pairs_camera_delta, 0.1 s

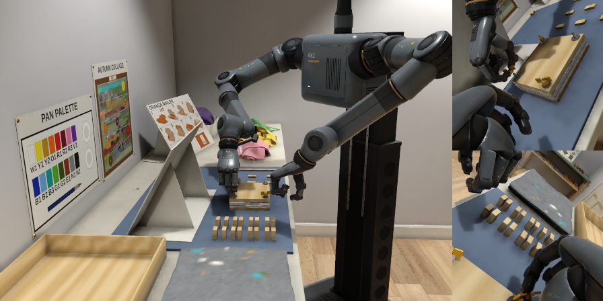R 20 131 1399, 1 97 26, -10 26 -96, 2, tips 17 32 108, 25 55 109, 6 45 65, -13 42 58. L 179 145 1283, 2 97 25, 83 12 -54, 10, tips 17 -28 107, 26 -65 109, 6 -44 75, -13 -41 66. Base. Camera 557, -2 -97 -26

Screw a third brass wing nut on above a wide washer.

R: position x=+0 y=+5 z=+3 rotation rx=-0.1 ry=+0.0 rz=+0.0 grip=-2 thumb thumb_x=+1 thumb_y=+4 thumb_z=-1 index index_x=+0 index_y=-4 index_z=-2 middle middle_x=+0 middle_y=-1 middle_z=+1 ring ring_x=+0 ring_y=+0 ring_z=+1 | L: position x=+0 y=+0 z=+0 grip=+1 thumb thumb_x=+0 thumb_y=+0 thumb_z=+0 index index_x=-1 index_y=+0 index_z=+0 middle middle_x=+0 middle_y=+0 middle_z=-1 ring ring_x=+0 ring_y=+0 ring_z=+0 | base forward=+0 left=+0 turn_left=+0.0
